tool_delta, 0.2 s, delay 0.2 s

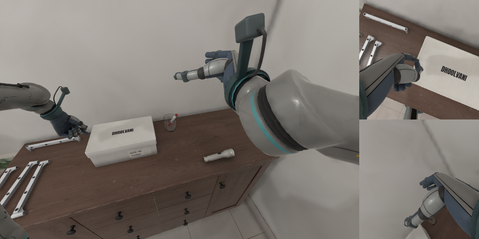R 38 104 325, -73 22 65, 64 -13 76, 93, tips 15 -10 122, 21 103 119, 4 105 123, -13 105 119, -28 101 98. L -405 430 438, 74 67 -3, 63 -72 -30, 0, tips 33 -78 94, 29 -110 115, 5 -29 74, -8 -26 69, -19 -29 64. Camera 624, 0 63 78, 100 0 0

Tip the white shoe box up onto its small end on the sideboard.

R500500500 L504493511500500500501t500500500i500500500m500500500r500500500l501500500
